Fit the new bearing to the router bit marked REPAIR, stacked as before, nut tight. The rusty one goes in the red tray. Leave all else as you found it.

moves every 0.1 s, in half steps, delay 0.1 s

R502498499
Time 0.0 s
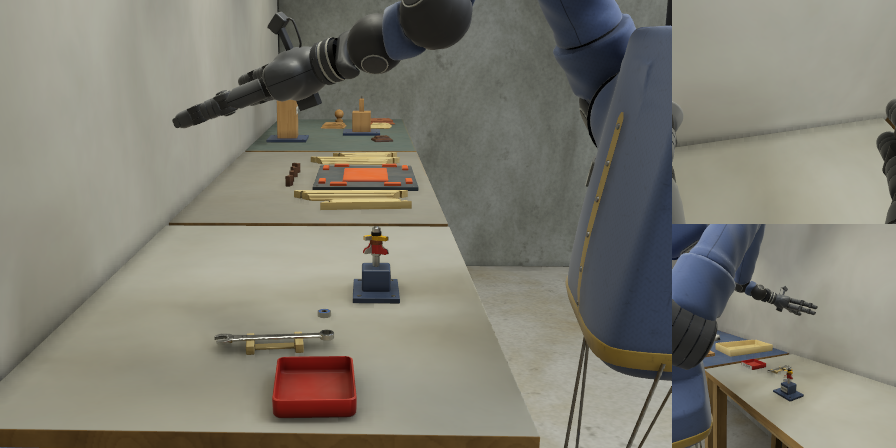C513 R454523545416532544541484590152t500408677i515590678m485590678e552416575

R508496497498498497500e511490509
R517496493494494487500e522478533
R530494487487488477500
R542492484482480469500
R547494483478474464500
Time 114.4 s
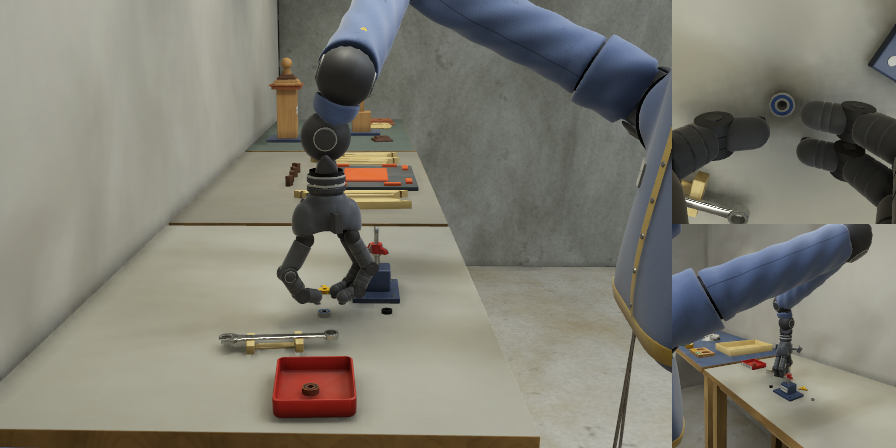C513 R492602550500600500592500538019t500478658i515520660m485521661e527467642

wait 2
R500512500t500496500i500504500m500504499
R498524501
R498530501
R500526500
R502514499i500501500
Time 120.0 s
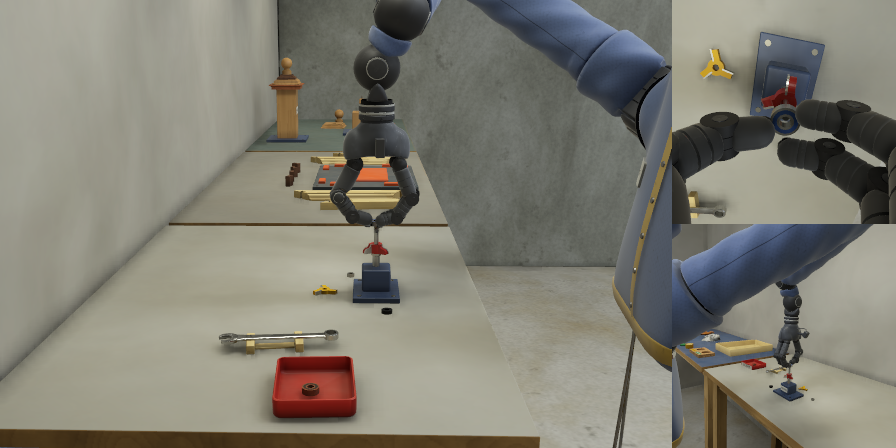C513 R513577579500600500600500508007t500482659i515517661m485506659e553455674

hold
R502504499
R501508497e497504499
R502506496
hold
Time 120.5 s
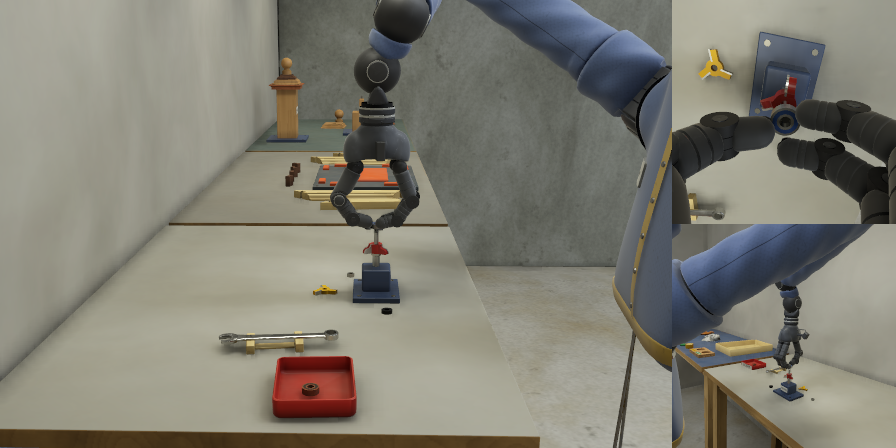C513 R513579579500600500600500508007t500482659i515517661m485506659e553455673

hold
hold
R502514499
R500530500
R499532498
R501522497
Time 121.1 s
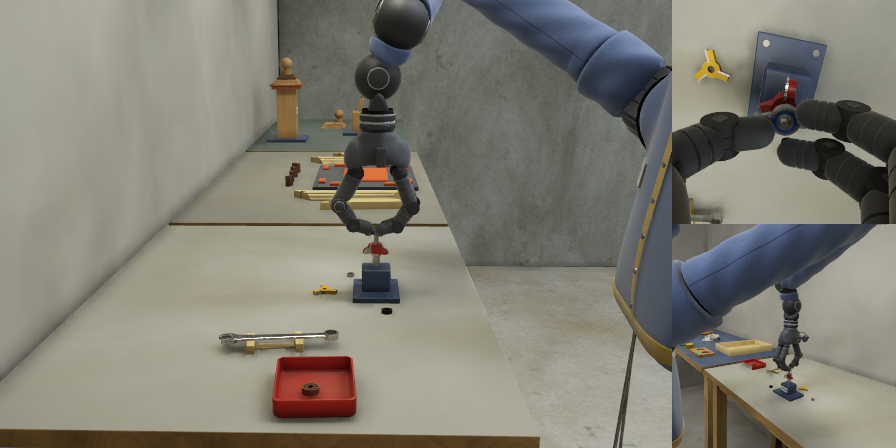C513 R513582579500600500600500508007t500482659i515517661m485506659e551457673

R503508498
R503500498
hold
hold
Rt500502499i500497498
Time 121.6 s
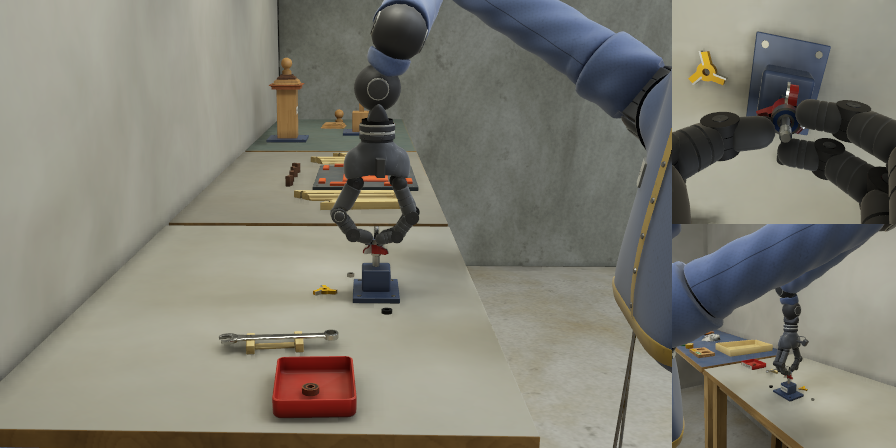C513 R513585579500600500600500508007t500482659i515517661m485506659e549459673

R501492497t500499500i500499500
R501476497t500498500i500502500m500502500
R503456498t500497500i500503500m500503500e520478501
R503436498t500496500i500505500m500506500e530466502
R496428498500496500500t500491500i500510500m500517501e535458498
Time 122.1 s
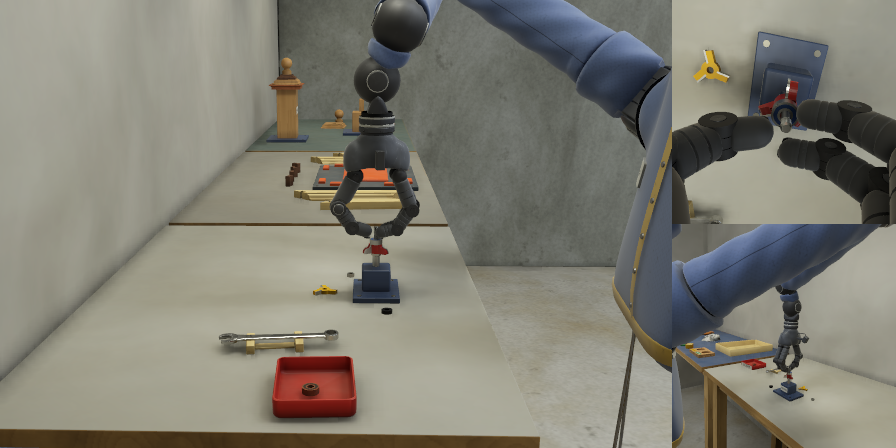C513 R513581579500600500600500508010t500480659i515519661m485508659e552456673

R469450501499468498500t500493500i500506499m500516501e523460485
R440478504501438497500t500496500e503476476
R431506505502422499500e486496476
R443534504500414500500e475512481
R457556504498410501500m500501500e470520484
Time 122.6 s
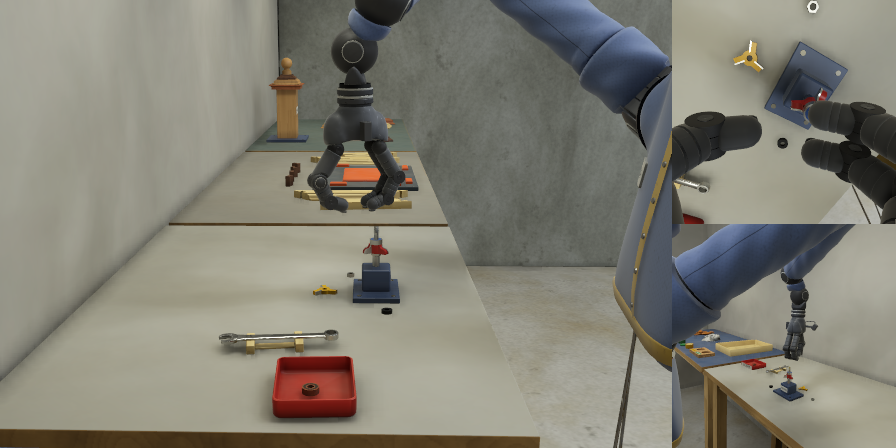C513 R502572580501600500589499546030t500473659i515526660m485525660e555448668

R469574504499406503500e466526484
R473584503499406503500e462532482
R477584501500410500500e460534483
R479578502500416500500e463534484
R486566500499436503500e471528488
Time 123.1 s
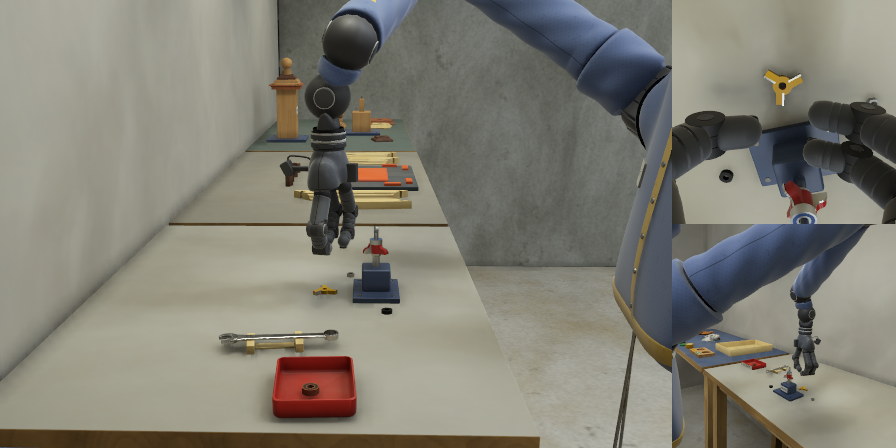C513 R493591582501600500524499597030t500473659i515526660m485525660e546454662

R494546499499466503500e477534501
R501524497498488501500e483536514
R502510499e492524513
R502500499501500502500e496510505
Re498506504
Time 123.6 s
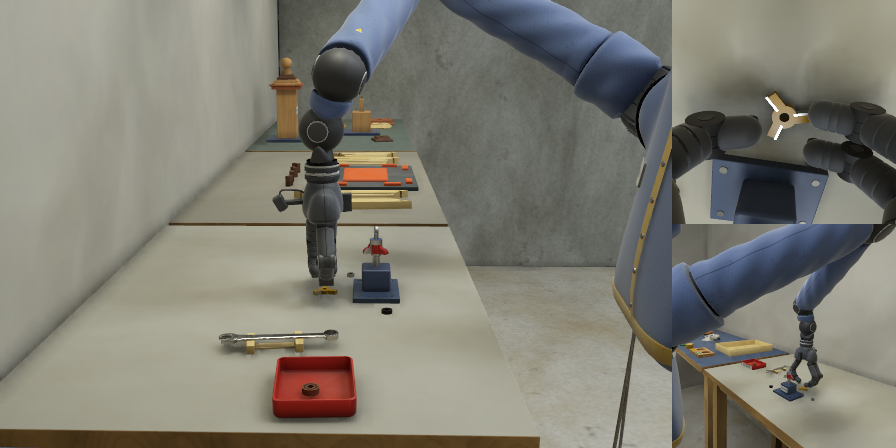C513 R490603582501600500492500600030t500473659i515526660m485525660e540461662

hold
R502504499500500500500
R502516499
R502524499
R502524499500502500500
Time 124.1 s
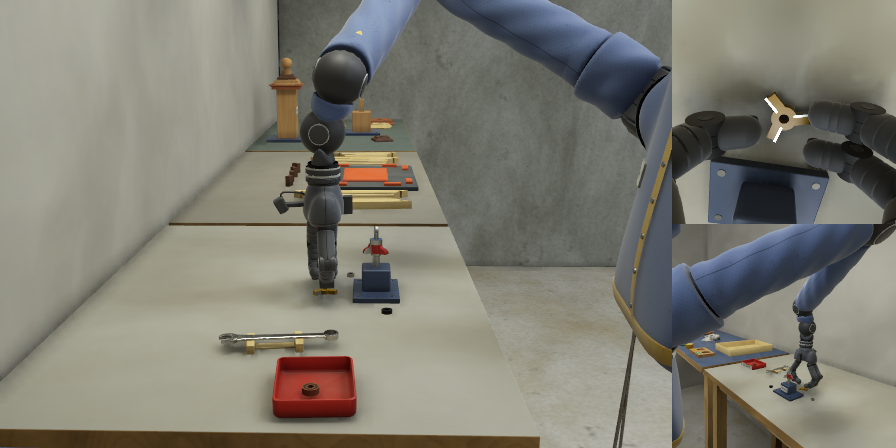C513 R490605582500600500492500600030t500473659i515526660m485525660e539462662

R502516499
hold
hold
Rt500504500i500496500m500496500
R499500496t500505500i500495500m500495500
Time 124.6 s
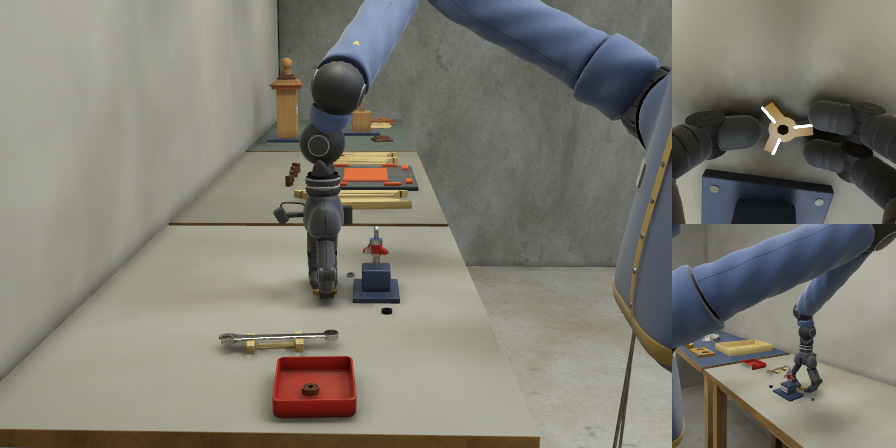C513 R490608582500600500493500600030t500473659i515526660m485525660e538465662

Ri500495500
Rt500503500i500495500m500495500
Rt500502500i500495500m500495500
Rt500503500i500495500m500495500
Rt500503500i500495500m500495500
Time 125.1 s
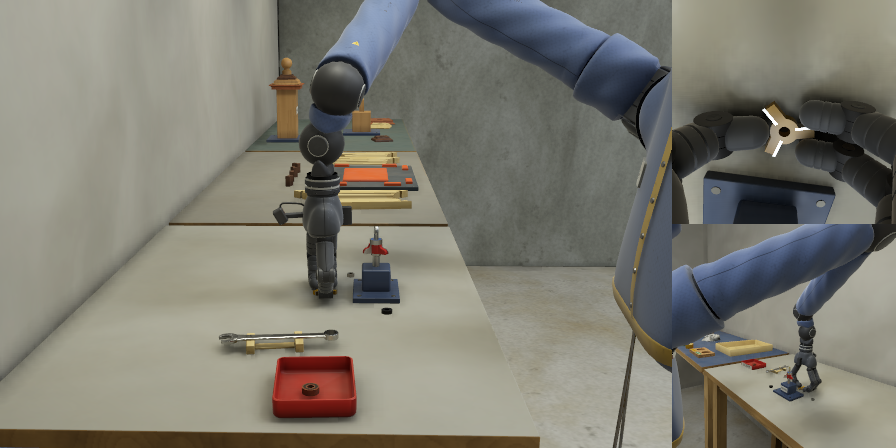C513 R490609582500600500493500600018t500478658i515519660m485519660e538465662

Rt500504500i500495500m500495500
Rt500504500i500495500m500495500
Rt500504500i500495500m500495500
Rt500499500i500501500m500499500
Rt500501499i500500499m500499499
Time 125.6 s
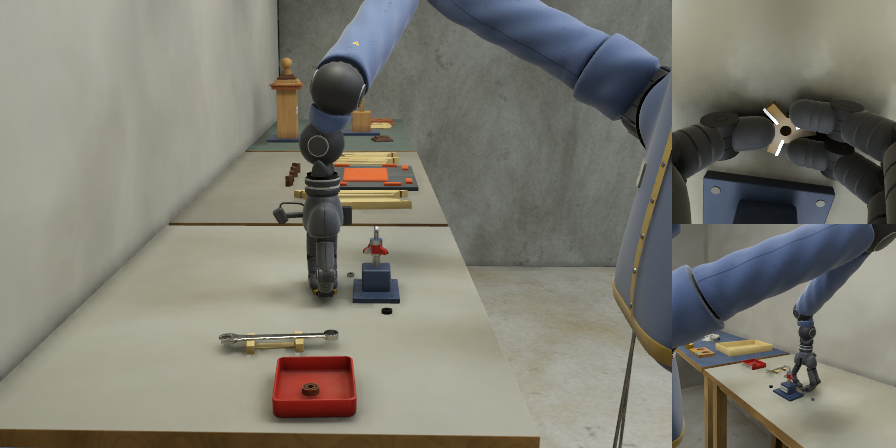C513 R490609582500600500493500600008t500482659i515513660m485513660e538465662

Rt500503498i500498499m500498498
Ri500498499
Ri500497499m500497499
Rt500503499
R502496499
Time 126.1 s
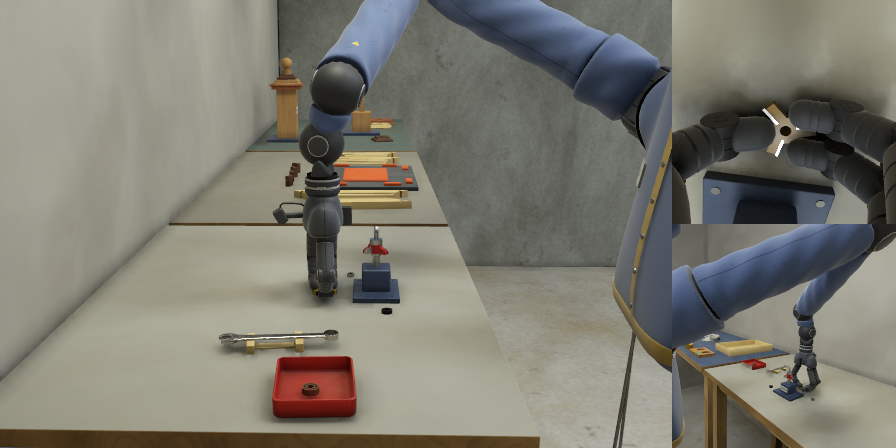C513 R490609582500600500493500600008t500482658i515512659m485513660e538465662

R503482498
R505464497e514480503
R514434496500506500500e528462506
R524408496500514500500t500503499m500495498e542452513
R534392497500518500500e553446518
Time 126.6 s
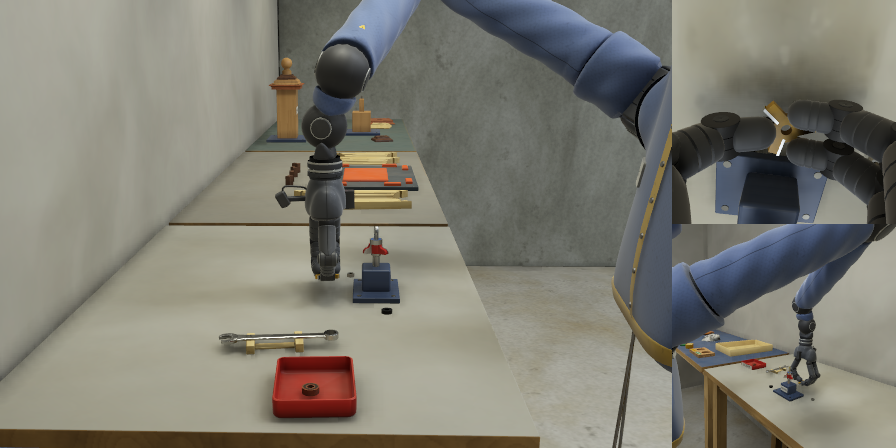C513 R492599582500600500496500600007t500483658i515512659m485513660e541460663

R540390495500520500500e555446518
R553394493502524499500
R567408492502524499500
R574442492502520499500
R575478494501516497500e529488522
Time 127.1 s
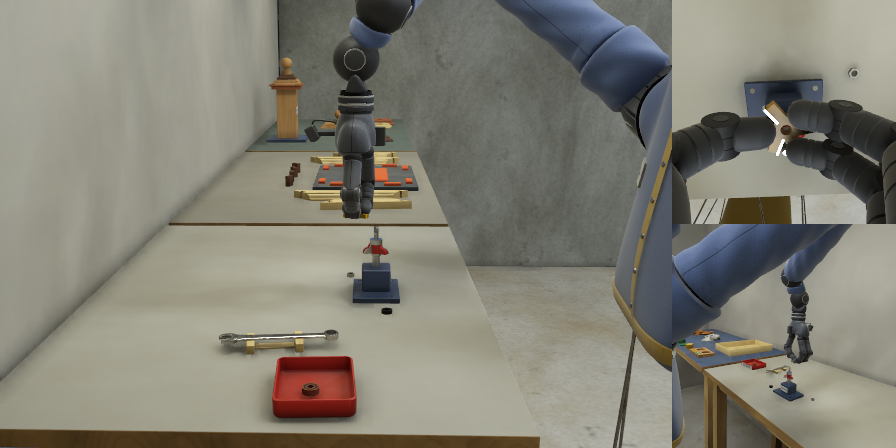C513 R506572581499600500516500599007t500483658i515512659m485513661e557445668

R559496495501512497500e517496515
R540498495e511500512
R520498494499502498500
R508498494
R503498498
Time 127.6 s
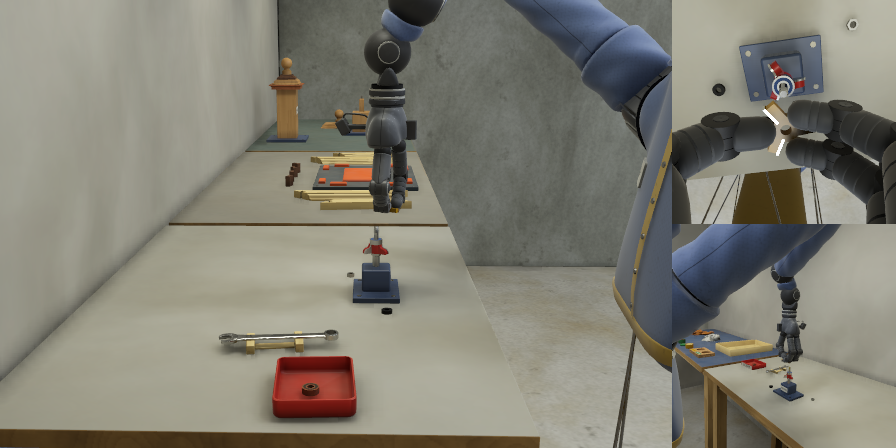C513 R517571580500600500523500597007t500483658i515512659m485513661e562443671

hold
R499500498502500499500
R484512498511500495500
R470524498520500494500
R476526497514502496500
R493520497506502498500
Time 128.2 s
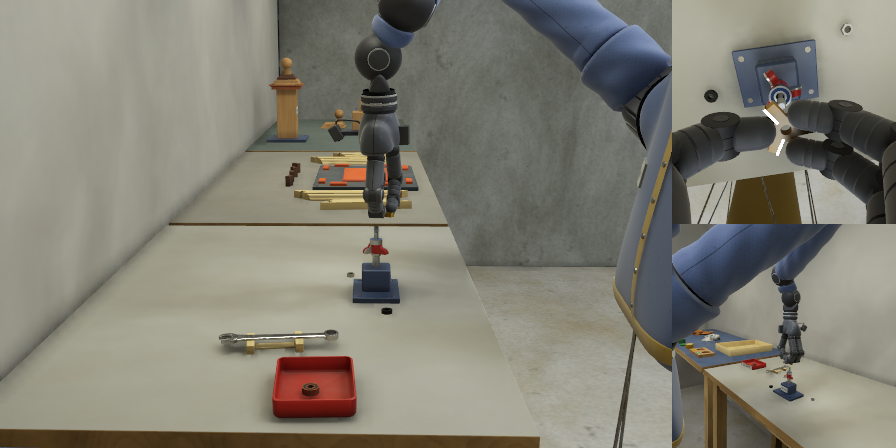C513 R513575580504600509523491597007t500483658i515512659m485513661e555443661

R504508502
Ri500499500m500495496
hold
hold
hold
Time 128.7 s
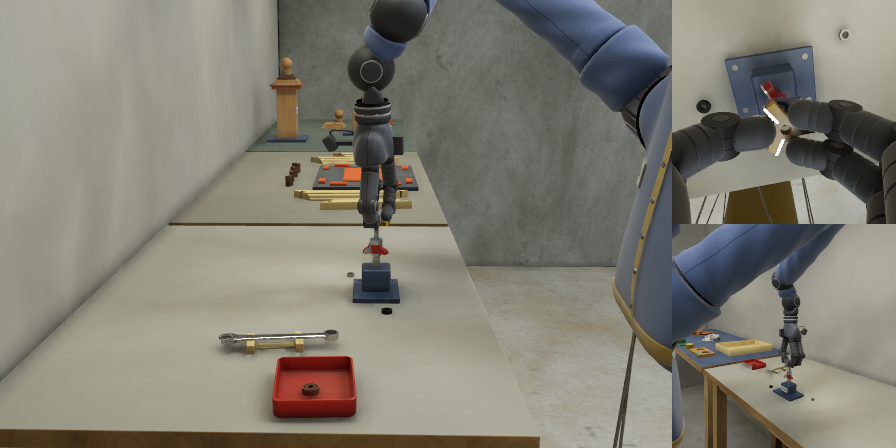C513 R513577581504599510524490597007t500483658i515512660m485513660e554444661

hold
R502504499
R502508499
hold
R502500496
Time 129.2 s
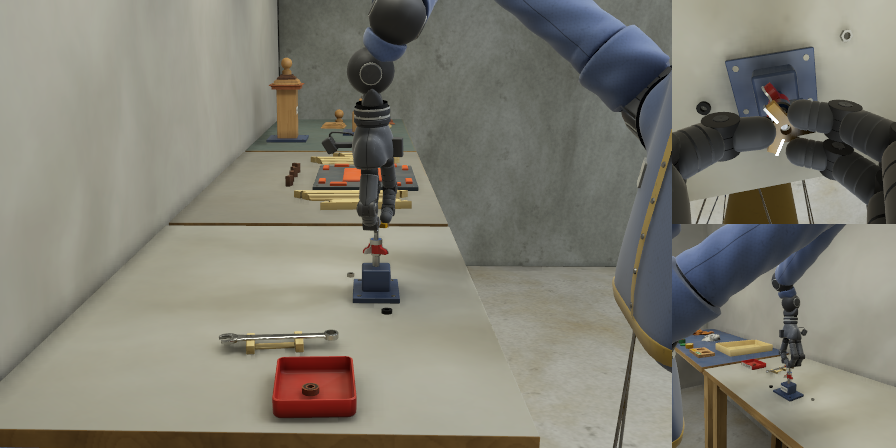C513 R513578581504599510524490597007t500483658i515512660m485513660e553444661

hold
hold
R502516499
R502530499e483516499
R502524499
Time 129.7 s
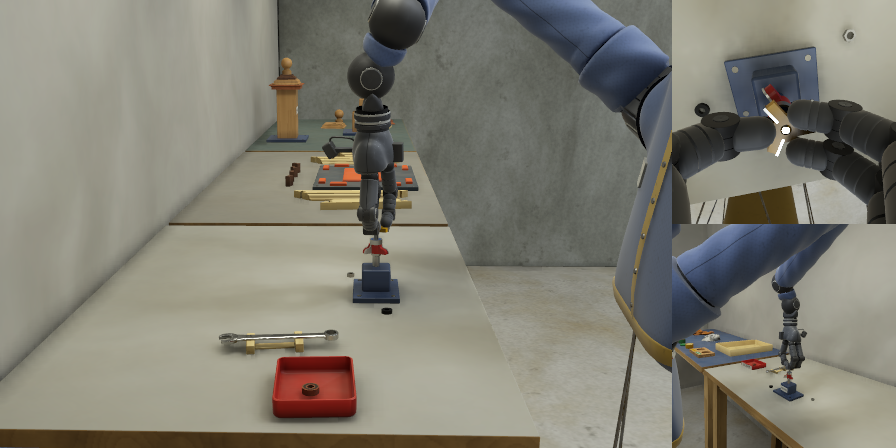C513 R513582580504599510524490597007t500483658i515512660m485512660e551446660

hold
Ri500499500
Rt500502499i500500501m500496498
Rm500497498
R501496497t500501500i500499500m500499500
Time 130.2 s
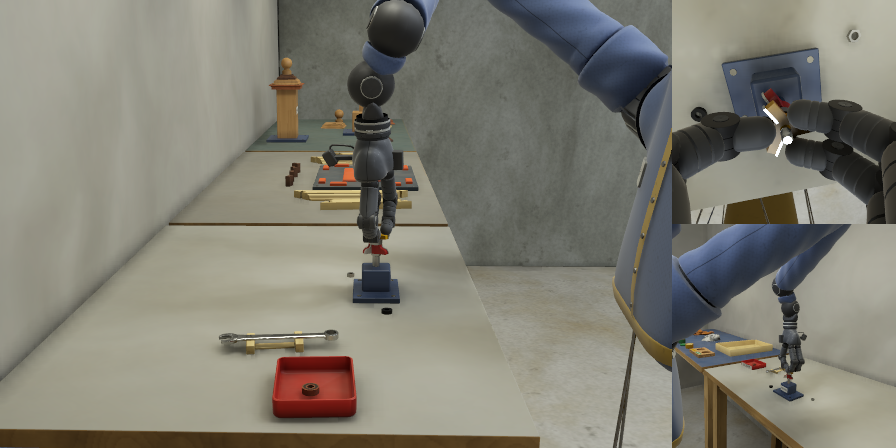C513 R513583580504599510524490596007t500483658i515512660m485512660e551446660

R501492497t500499500i500501500m500501500
R501480497t500498500i500502500m500502500
R502462496t500496500i500504500m500504500
R504444495t500493500i500510500m500509500
R504436485498508504500i500510500m500509500e529474505
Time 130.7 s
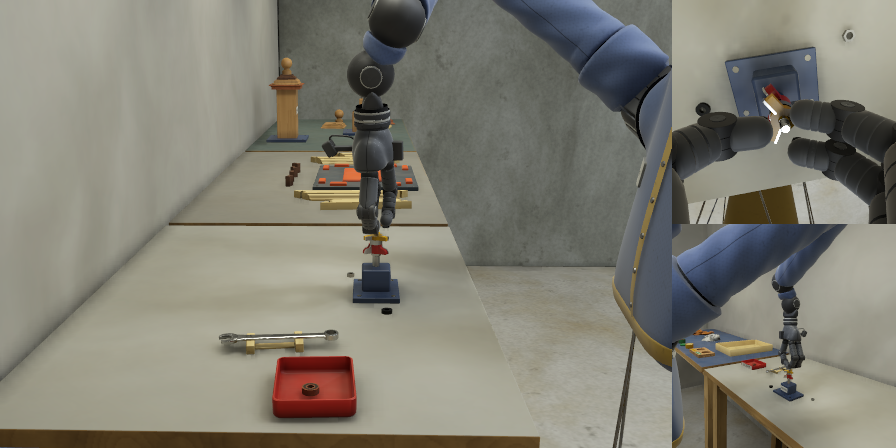C513 R513578580504599510524490597012t500480659i515514660m485515660e553444661

R510460450492532506500t500497500e509494503
R515496418487554509500e479520497
R513544415490566507500e447546485
R512578427493570504500e429560473
R510596443497568502500e426568468
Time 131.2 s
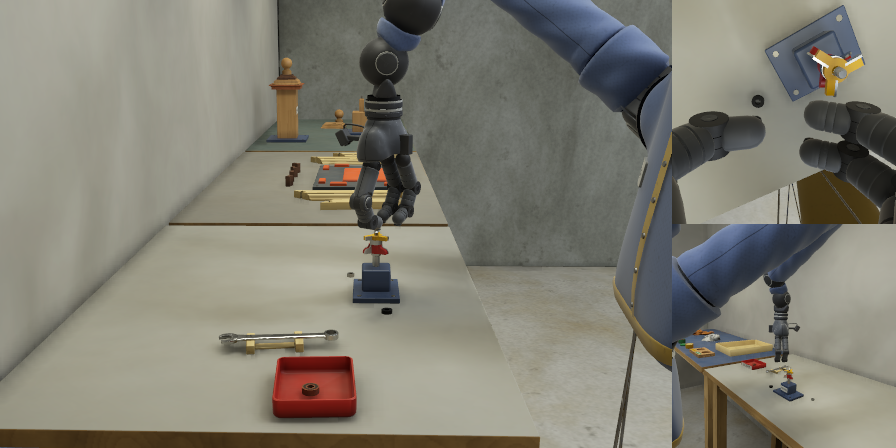C513 R515577564500600502562498579025t500475659i515523660m485523660e551445658

R511594452498562501500e429568465
R511582462498552501500e441562469
R509568470499542503500
R507550481499524503500
R503530491500510500500
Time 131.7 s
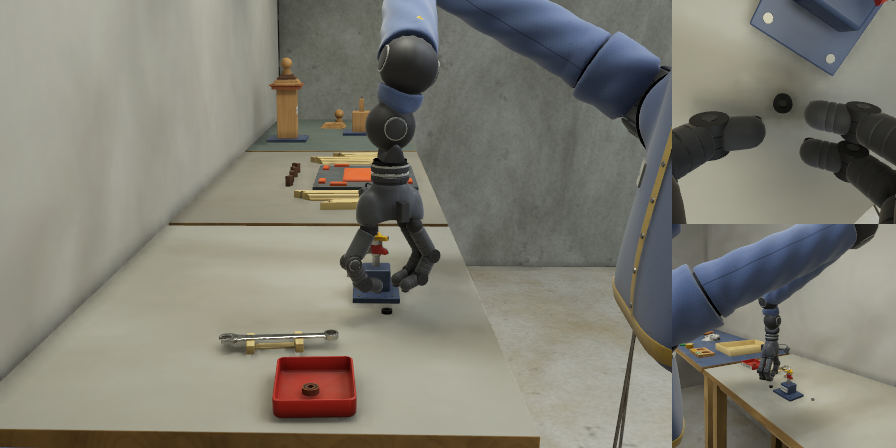C513 R517601554500600501592500539025t500475659i515523660m485523660e532462647

R502514496
hold
hold
hold
R500510500
R499522503
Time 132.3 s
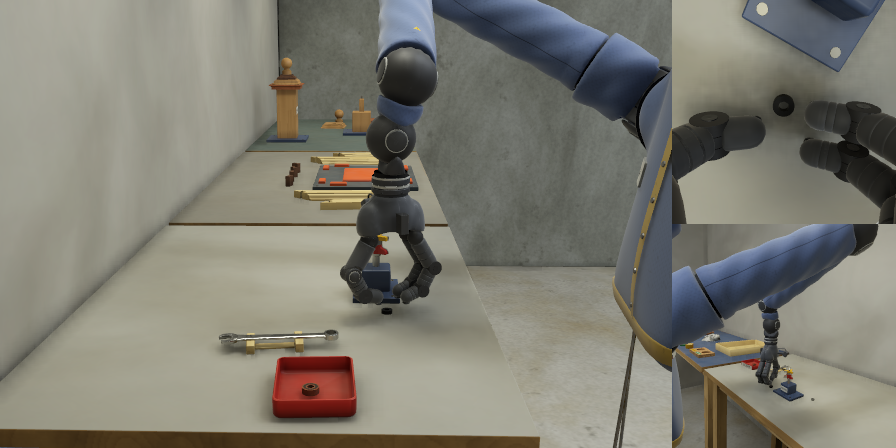C513 R517603553500600501592499538025t500475659i515523660m485523660e531464647

R499526503
R502520499
R503510498
hold
hold
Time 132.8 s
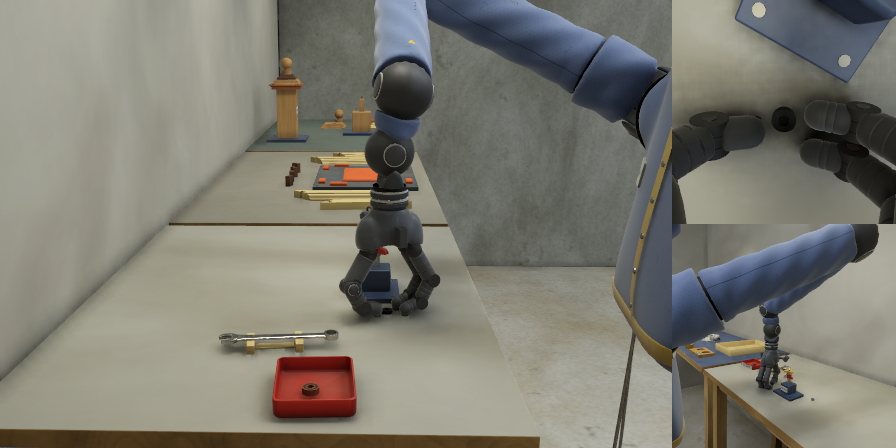C513 R517608554501600501592499538025t500475659i515523660m485523660e529468647

hold
R501500497498500501500t500505500i500496500m500496500
Rt500506500i500495500m500495500
R502500499i500495500m500495500
Rt500503500i500495500m500495500
